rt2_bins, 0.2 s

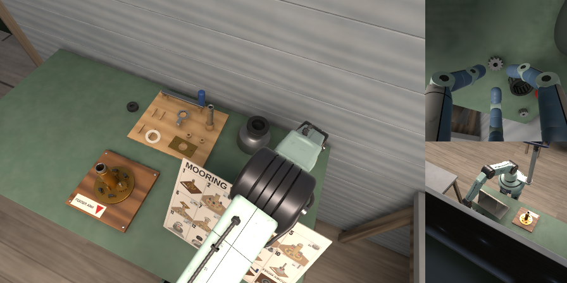R 597 -158 58, 7 0 -100, 100 1 7, 35, tips 0 -26 147, 22 13 147, -22 13 147. Base. Camera 144 -37 867, 48 18 -86, 40 -92 4

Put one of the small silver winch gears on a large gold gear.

0 128 129 114 128 128 128 192 128 128 128 128 128 128 128 128 128 128 128 128
